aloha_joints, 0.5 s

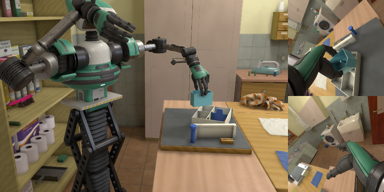R joints 83 62 -37 125 -124 91 -53, 473 -209 552, 71 59 -40, 61 -79 -8, 96, tips 15 -12 123, 21 106 124, 4 106 125, -13 107 122, -28 104 102. L joints 49 93 -49 120 83 -51 -7, 435 347 211, 12 18 -98, -82 57 0, 61, tips 15 -10 124, 24 -86 125, 6 -86 125, -10 -43 56, -22 -41 51. Torso joints 436. Base. Camera 1097 -861 596, -63 72 -29, 76 66 -1
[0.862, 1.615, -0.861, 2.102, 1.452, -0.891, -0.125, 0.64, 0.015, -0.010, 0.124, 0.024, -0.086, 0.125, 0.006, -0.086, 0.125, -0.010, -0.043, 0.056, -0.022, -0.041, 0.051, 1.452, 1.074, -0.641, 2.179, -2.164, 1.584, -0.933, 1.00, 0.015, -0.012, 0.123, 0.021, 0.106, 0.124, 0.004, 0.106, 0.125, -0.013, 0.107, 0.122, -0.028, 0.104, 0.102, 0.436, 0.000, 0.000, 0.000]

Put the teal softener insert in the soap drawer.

[0.845, 1.664, -0.856, 2.134, 1.202, -0.970, 0.346, 0.48, 0.016, -0.022, 0.123, 0.023, -0.078, 0.125, 0.006, -0.080, 0.124, -0.011, -0.043, 0.056, -0.021, -0.041, 0.051, 1.452, 1.074, -0.641, 2.179, -2.164, 1.584, -0.933, 1.00, 0.015, -0.012, 0.123, 0.021, 0.106, 0.124, 0.004, 0.106, 0.125, -0.013, 0.107, 0.122, -0.028, 0.104, 0.102, 0.436, 0.000, 0.000, -0.001]
